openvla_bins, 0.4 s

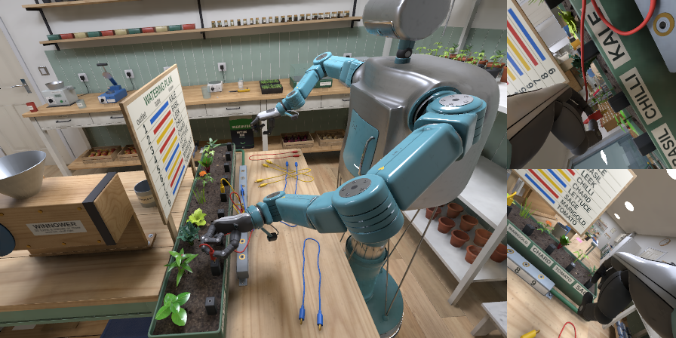R 29 -166 1140, -30 81 51, -95 -23 -19, 12, tips 17 28 106, 18 66 108, 6 44 74. L -110 217 600, -44 66 -61, 89 24 -38, 1, tips 17 -35 106, 19 -57 108, 7 -46 61. Base. Camera 652, -7 -84 -54

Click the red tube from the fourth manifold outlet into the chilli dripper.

128 128 128 128 128 128 33 128 128 128 128 128 128 128 128 128 128 131 131 131 124 134 1 127 133 132 127 124 131 128 129 129 128 128 128
